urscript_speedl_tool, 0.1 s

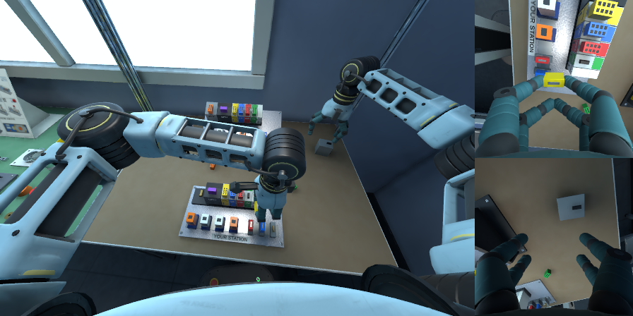R 326 410 446, -2 100 -2, 88 0 -47, 72, tips 19 -44 131, 19 44 131, -19 44 131, -19 -44 131. L 72 420 165, -1 100 0, -4 0 100, 21, tips 19 18 130, 19 -19 131, -19 -4 126, -19 6 126. Base. Camera 551, 0 78 62, 100 0 0

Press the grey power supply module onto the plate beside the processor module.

speedl(in_tool([0.109, 0.091, 0.130, 0.04, 0.00, -0.34]), a=5) # right
rq_move(90) # right
set_thumb([0.000, 0.000, 0.000]) # right
set_index([0.000, 0.000, 0.000]) # right
set_middle([0.000, 0.000, 0.000]) # right
set_ring([0.000, 0.000, 0.000]) # right
speedl(in_tool([-0.130, -0.064, 0.155, 0.01, -0.02, 0.25]), a=5) # left
rq_move(241) # left
set_thumb([0.000, 0.000, 0.000]) # left
set_index([0.000, 0.000, 0.000]) # left
set_middle([0.000, 0.000, 0.000]) # left
set_ring([0.000, 0.000, 0.000]) # left
set_base([0.000, 0.000, 0.00])
